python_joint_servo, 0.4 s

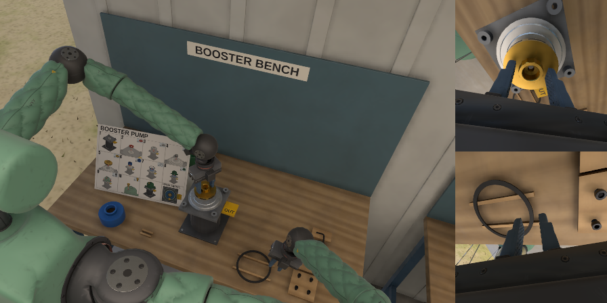R joints 85 85 -120 117 -93 51 -151, 515 -504 805, 0 26 -97, 0 -97 -26, 24. L joints 102 8 -115 104 96 -64 147, 635 -177 975, 0 0 -100, 82 -57 0, 47. Torso joints 753. Base. Camera -151 -510 1997, 68 22 -70, 34 -94 4
right.servo_j([1.485, 1.484, -2.098, 2.040, -1.631, 0.890, -2.640])
right.gripper.move(0.024)
left.servo_j([1.777, 0.138, -2.009, 1.811, 1.677, -1.124, 2.567])
left.gripper.move(0.047)
torso.move(0.753)
base.move(0.000, 0.000, 0.000)

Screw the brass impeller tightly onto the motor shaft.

left.servo_j([1.775, 0.136, -2.008, 1.806, 1.681, -1.128, 2.554])
left.gripper.move(0.007)
